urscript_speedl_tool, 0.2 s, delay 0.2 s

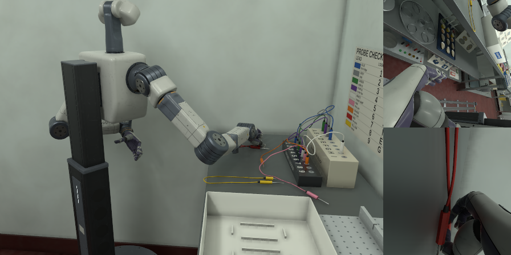R 354 587 1523, 78 57 24, -29 -1 96, 2, tips 17 34 106, 18 57 107, 6 43 72, -10 41 64, -21 39 58. L -299 576 1449, -24 4 -97, -87 -46 20, 96, tips 15 12 123, 21 -106 124, 4 -106 125, -13 -107 122, -28 -104 102. Base. Camera 591, 0 31 95, 100 -1 0

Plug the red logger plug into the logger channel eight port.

speedl(in_tool([0.000, 0.000, 0.000, 0.00, 0.00, 0.00]), a=5) # right
rq_move(255) # right
set_thumb([0.000, 0.001, -0.005]) # right
set_index([0.001, -0.005, -0.005]) # right
set_middle([0.000, 0.000, -0.007]) # right
set_ring([0.000, -0.001, -0.007]) # right
set_little([0.000, 0.000, 0.000]) # right
speedl(in_tool([0.000, 0.000, 0.000, 0.00, 0.00, 0.00]), a=5) # left
rq_move(0) # left
set_thumb([0.000, 0.000, 0.000]) # left
set_index([0.000, 0.000, 0.000]) # left
set_middle([0.000, 0.000, 0.000]) # left
set_ring([0.000, 0.000, 0.000]) # left
set_little([0.000, 0.000, 0.000]) # left
set_base([0.000, 0.000, 0.00])
